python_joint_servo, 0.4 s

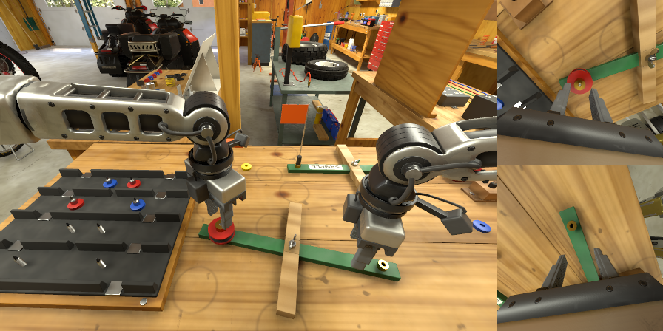R joints 115 49 -123 126 -84 72 -1, 349 -191 55, -1 -2 -100, -95 31 0, 52. L joints 100 28 -101 107 -83 82 -147, 398 71 76, 0 0 -100, -70 -71 0, 36. Torso joints 386. Base. Camera 127 3 412, 79 3 -61, 3 -100 0
right.servo_j([2.015, 0.856, -2.142, 2.193, -1.463, 1.250, -0.018])
right.gripper.move(0.052)
left.servo_j([1.750, 0.494, -1.759, 1.874, -1.450, 1.423, -2.564])
left.gripper.move(0.036)
torso.move(0.386)
base.move(0.000, 0.000, 0.000)

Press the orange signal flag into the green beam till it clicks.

right.servo_j([2.155, 0.942, -2.178, 2.029, -1.256, 1.464, 0.426])
right.gripper.move(0.027)
left.servo_j([1.812, 0.498, -1.705, 1.861, -1.372, 1.492, -2.580])
